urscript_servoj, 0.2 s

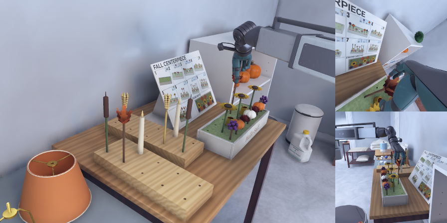R joints 53 90 131 -29 -65 42, 412 -598 233, -12 -1 -99, 0 -100 1, 64, tips 15 8 122, 24 86 123, 6 87 123, -9 32 78, -19 32 70. Torso joints 689. Base. Camera 509 574 579, 14 -89 -42, -98 -19 9
servoj([0.9172, 1.5772, 0.131, -0.5110, -1.1390, 0.7259])
rq_move(81)
set_thumb([0.015, 0.008, 0.122])
set_index([0.024, 0.086, 0.123])
set_middle([0.006, 0.087, 0.123])
set_ring([-0.009, 0.032, 0.078])
set_little([-0.019, 0.032, 0.070])
set_torso([0.689])
set_base([0.000, 0.000, 0.0000])

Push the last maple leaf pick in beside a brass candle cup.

servoj([0.9168, 1.5965, 0.131, -0.5069, -1.1560, 0.7160])
set_ring([-0.009, 0.031, 0.077])
set_little([-0.018, 0.032, 0.070])
set_base([0.000, 0.000, -0.0001])
